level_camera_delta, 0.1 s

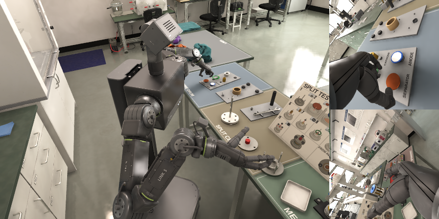R 216 442 406, 91 -5 40, 40 27 -88, 81, tips 13 -10 103, 18 89 104, 3 90 105, -11 90 102, -24 88 86. L 248 803 1437, 0 100 0, -97 0 26, 30, tips 13 -10 91, 13 -69 91, 5 -36 62, -8 -34 55, -18 -33 50. Base. Camera 852, -5 60 80, 100 8 0

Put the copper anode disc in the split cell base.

R500500500 L500505500500500500501t499500500i500500500m500500500r500500499l500500499 B500500500
